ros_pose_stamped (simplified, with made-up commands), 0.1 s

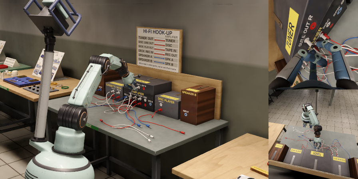R 701 343 159, 67 10 -73, -74 8 -67, 29, tips 0 28 102, 17 10 147, -17 9 146. Base. Camera -931 -1426 745, 66 72 -24, 74 -68 0
pose: {position: {x: 0.7009, y: 0.3434, z: 0.1591}, orientation: {x: -0.645, y: 0.671, z: -0.214, w: 0.297}}
gripper: {position: 0.0285}
thumb: {thumb_x: 0.0000, thumb_y: 0.0282, thumb_z: 0.1023}
index: {index_x: 0.0169, index_y: 0.0096, index_z: 0.1465}
middle: {middle_x: -0.0168, middle_y: 0.0093, middle_z: 0.1462}
base: {forward: 0.0000, left: 0.0000, turn_left: 0.000}

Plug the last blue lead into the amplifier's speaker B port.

pose: {position: {x: 0.6820, y: 0.3388, z: 0.1731}, orientation: {x: -0.633, y: 0.683, z: -0.219, w: 0.293}}
gripper: {position: 0.0282}
thumb: {thumb_x: 0.0000, thumb_y: 0.0280, thumb_z: 0.1020}
index: {index_x: 0.0170, index_y: 0.0092, index_z: 0.1467}
middle: {middle_x: -0.0164, middle_y: 0.0094, middle_z: 0.1465}
base: {forward: 0.0002, left: 0.0000, turn_left: 0.000}
